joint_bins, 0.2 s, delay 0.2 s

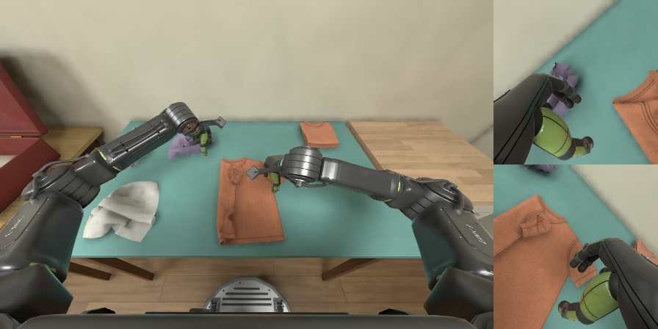R joints 63 37 -70 127 -141 92 -112, 429 -81 921, 0 0 -100, 98 18 0, 53, tips 15 13 124, 24 80 125, 7 81 125, -10 40 66, -21 39 60. L joints 69 36 -66 93 44 -79 52, 593 162 928, 0 0 -100, -100 -1 0, 53, tips 15 -13 124, 23 -81 126, 6 -81 125, -10 -41 66, -22 -39 59. Torso joints 401. Base. Head 0 48. Camera 102 0 1369, 67 0 -74, 0 -100 0

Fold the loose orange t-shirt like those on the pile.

129 125 125 132 131 121 118 77 128 130 128 128 127 128 128 127 128 128 128 128 128 128 128 127 130 129 129 138 138 107 89 128 127 128 128 128 128 128 128 128 128 128 128 128 128 128 128 128 128 128 128 128
